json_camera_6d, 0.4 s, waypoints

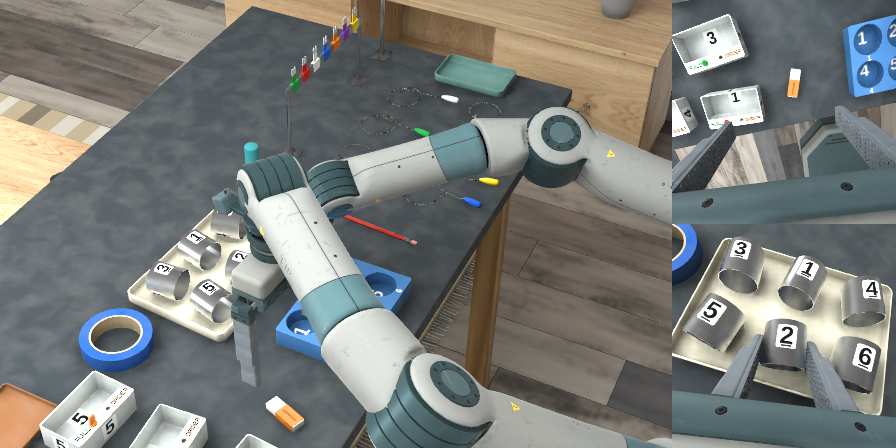R -142 74 1817, -53 48 70, 37 -61 70, 52. L -71 155 1474, 1 76 65, 53 -55 64, 128. Camera 2065, -1 -76 -65
{"right": {"position": [-0.142, 0.074, 1.817], "rotation": [-0.761, -0.632, -0.143, 0.370, -0.605, 0.705], "gripper": 0.052}, "left": {"position": [-0.071, 0.155, 1.474], "rotation": [-0.848, -0.337, 0.410, 0.530, -0.554, 0.642], "gripper": 0.128}}

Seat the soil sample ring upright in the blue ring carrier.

{"right": {"position": [-0.139, 0.060, 1.804], "rotation": [-0.758, -0.635, -0.150, 0.367, -0.605, 0.707], "gripper": 0.042}, "left": {"position": [-0.070, 0.140, 1.490], "rotation": [-0.831, -0.354, 0.429, 0.554, -0.593, 0.584], "gripper": 0.121}}
